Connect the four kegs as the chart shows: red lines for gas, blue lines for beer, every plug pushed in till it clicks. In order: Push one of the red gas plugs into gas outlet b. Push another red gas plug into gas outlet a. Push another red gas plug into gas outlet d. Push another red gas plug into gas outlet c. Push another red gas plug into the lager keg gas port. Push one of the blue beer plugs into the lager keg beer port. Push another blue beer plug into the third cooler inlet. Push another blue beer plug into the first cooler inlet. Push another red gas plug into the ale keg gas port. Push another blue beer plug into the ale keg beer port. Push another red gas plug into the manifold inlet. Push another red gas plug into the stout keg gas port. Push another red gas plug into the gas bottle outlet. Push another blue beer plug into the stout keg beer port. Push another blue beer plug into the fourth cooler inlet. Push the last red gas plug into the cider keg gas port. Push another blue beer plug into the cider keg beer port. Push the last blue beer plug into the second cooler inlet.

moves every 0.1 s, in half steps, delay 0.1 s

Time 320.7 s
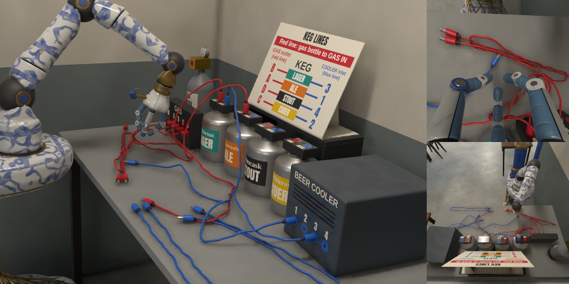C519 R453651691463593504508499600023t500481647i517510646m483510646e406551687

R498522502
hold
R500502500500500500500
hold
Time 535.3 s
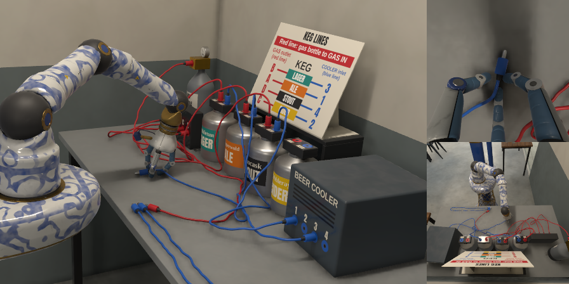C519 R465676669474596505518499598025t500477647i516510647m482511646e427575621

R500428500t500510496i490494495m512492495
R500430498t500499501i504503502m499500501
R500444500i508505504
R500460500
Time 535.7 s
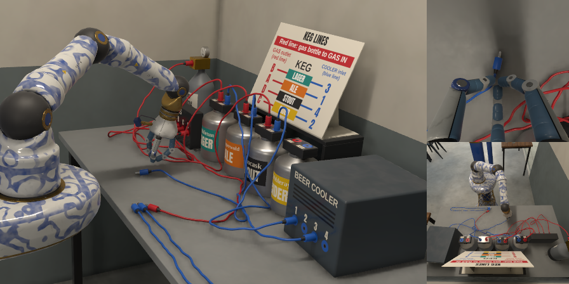C519 R465663669474596506518499598008t500486644i508505643m490506643e425566619

R500480500
R500492500
hold
hold
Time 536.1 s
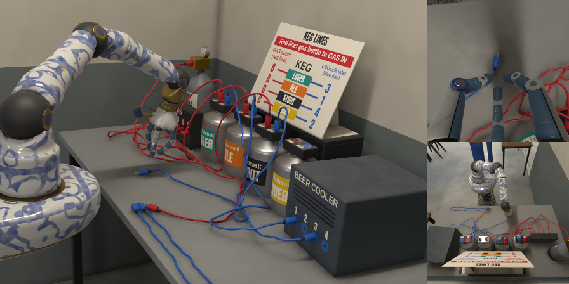C519 R465658669474596506518499598022t500481646i516510647m484509646e425563618

hold
R500514500498490500500
R500530502498480502500e508534510
R501550504500468502500e516550511
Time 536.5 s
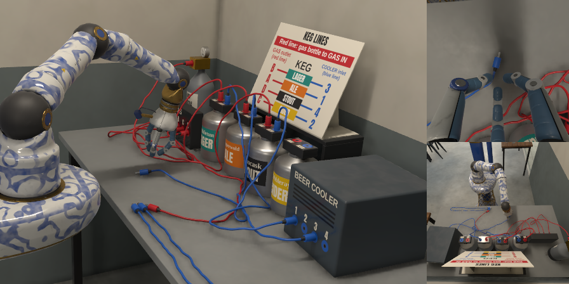C519 R465660669473596503513500599022t500481646i516510647m484509646e425565618

R501560504502462502500e524556511
R500554502502474502500e516548509
R500542500e507530506
R498530500500498500500
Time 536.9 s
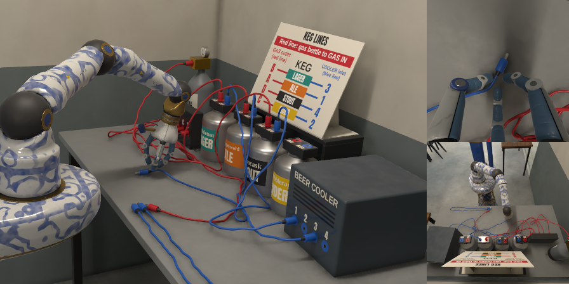C519 R465671670471596498493500600022t500481646i516510647m484509646e429575620

R500522500
R500514500
R500508500
R500504500
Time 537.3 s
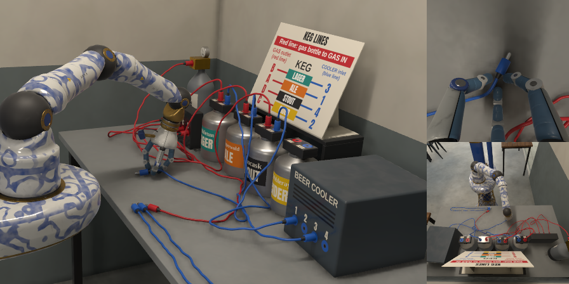C519 R465675670471596497493501600022t500481646i516510647m484509646e430579621

hold
hold
hold
Rt500503500i497498500m502499500
Rt500505500i496497500m504498500
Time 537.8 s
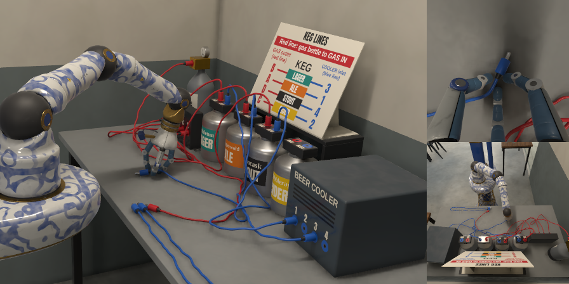C519 R465676670471596497493500600022t500481646i516510647m484509646e430579621

Ri496497500
Rt500505500i496497500m504498500
Rt500505500i495497500m504498500
Rt500505500i495497500m504498500
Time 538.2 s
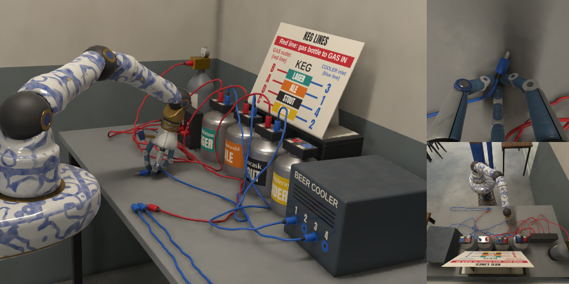C519 R465676670471596497493500600013t500486647i512507647m487507646e430579621

Rt500506499i500500499m504498500
Rt500501499m505497500
Rt500501499m505497499
Rm506496499
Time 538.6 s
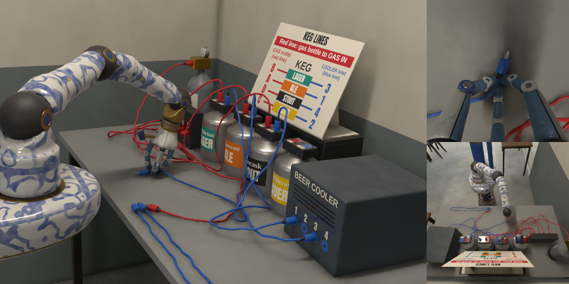C519 R465676670471596497493500600009t500489647i511508647m490506648e430579621

Rm506496499
Rm506496499
Rm507496498
Rt500504498i498498499m505497497
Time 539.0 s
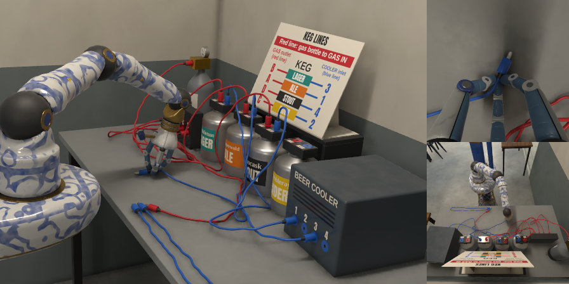C519 R465676670471596497493500600007t500487647i512508646m493504648e430579621

Rt500507497i494496497m508495494
Rt500510495i490494495m512493492
R500498500t500511495i490493494m513492492
R500490500
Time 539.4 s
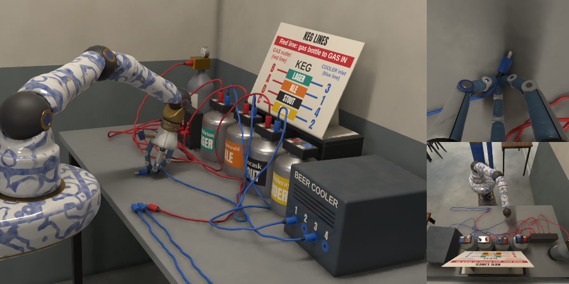C519 R465676670471596497493500600003t500489647i509507645m496503647e430579621

R500478498t500508496i494495496m510494494
R502458498t500505498i498497498m506496496
R506440501t500504498i499497499m505496497
R510428500
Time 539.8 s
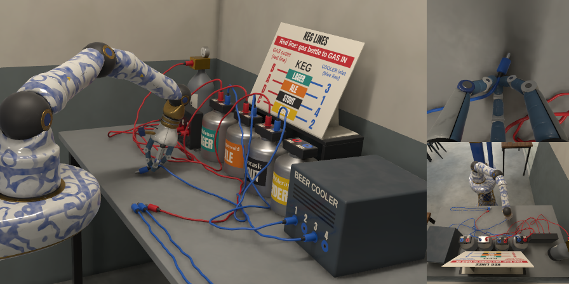C519 R465673670471596497493500600001t500490646i508507645m497503647e430576620

R512428500
R510444500
R508464500
hold
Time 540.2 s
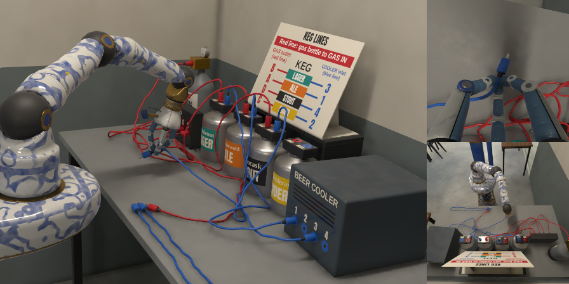C519 R467657670472596498493500600002t500489647i508507645m497503647e430569618

R502494500
hold
hold
hold
